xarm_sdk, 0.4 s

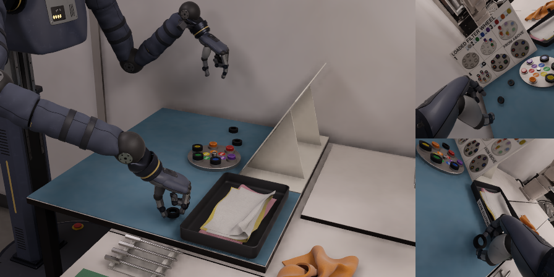R 603 -241 26, 0 0 -100, 73 68 0, 17, tips 15 24 124, 15 67 125, 7 44 68, -10 41 60, -22 41 54. L 475 326 209, 0 0 -100, -100 -1 0, 27, tips 15 -18 125, 15 -76 126, 6 -43 74, -10 -40 66, -22 -39 59. Base. Camera 1059 -1116 670, -35 84 -41, 92 40 2
right.set_servo_cartesian([603.4, -240.5, 25.8, 179.8, 0.2, 132.7])
right.set_gripper_position(147)
right.move_thumb(14.6, 24.0, 124.5)
right.move_index(14.7, 67.3, 125.3)
right.move_middle(6.7, 44.0, 67.8)
right.move_ring(-9.9, 41.4, 60.1)
right.move_little(-21.7, 40.7, 54.2)
left.set_servo_cartesian([475.1, 326.4, 209.2, -180.0, 0.0, -89.2])
left.set_gripper_position(237)
left.move_thumb(14.9, -17.9, 124.5)
left.move_index(14.8, -75.9, 125.6)
left.move_middle(5.9, -43.3, 73.9)
left.move_ring(-9.9, -40.4, 66.0)
left.move_little(-21.5, -38.7, 59.5)
base.move(0.0, 0.0, 0.0)

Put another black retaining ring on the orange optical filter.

right.set_servo_cartesian([603.1, -233.9, 44.9, 179.8, 0.1, 132.3])
right.set_gripper_position(15)
right.move_thumb(14.8, 29.1, 123.6)
right.move_index(15.2, 62.7, 124.3)
right.move_middle(6.6, 44.0, 67.7)
right.move_ring(-10.0, 41.5, 59.9)
right.move_little(-21.3, 40.6, 54.2)
left.set_servo_cartesian([474.9, 326.6, 209.3, -180.0, 0.0, -89.2])
left.set_gripper_position(236)
left.move_thumb(15.0, -18.2, 124.4)
left.move_index(14.7, -75.7, 125.6)
left.move_middle(5.9, -43.5, 74.2)
left.move_ring(-10.0, -40.5, 65.1)
left.move_little(-21.2, -38.5, 59.5)
base.move(-0.1, 0.0, 0.0)
